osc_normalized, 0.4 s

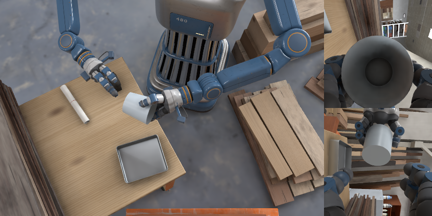R 589 -183 1035, 52 86 0, 0 -1 100, 77, tips 0 -51 116, 16 49 117, -15 49 117. L 628 -38 1036, 59 -81 -5, -1 -7 100, 78, tips 0 51 116, 15 -50 117, -15 -49 117. Camera 925 107 2056, -29 -9 -95, -29 96 -1

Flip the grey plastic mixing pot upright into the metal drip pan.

[-0.163, -0.271, -0.003, 0.000, 0.000, 0.000, -0.75, 0.000, -0.033, 0.000, 0.000, 0.038, 0.000, 0.000, 0.038, 0.000, 0.203, 0.075, -0.003, 0.428, -0.067, -0.022, -0.10, 0.000, 0.000, 0.000, 0.000, 0.000, 0.000, 0.000, 0.000, 0.000]
